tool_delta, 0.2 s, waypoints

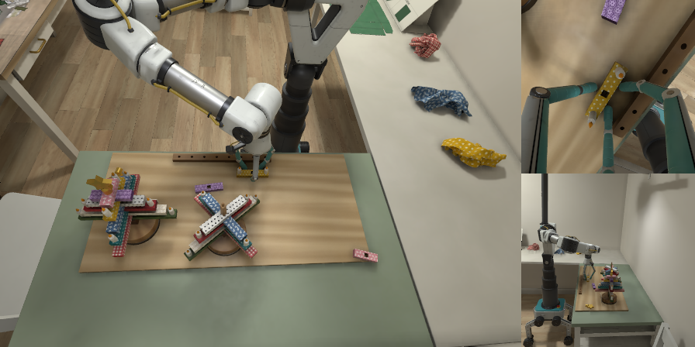R 41 715 436, 0 100 0, -4 0 100, 41, tips 0 -27 199, 23 14 199, -23 14 200. Base. Camera 740, 8 85 51, 100 -9 0

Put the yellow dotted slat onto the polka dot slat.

R500500500500500500490t500504500i496497500m505497500 B500500500
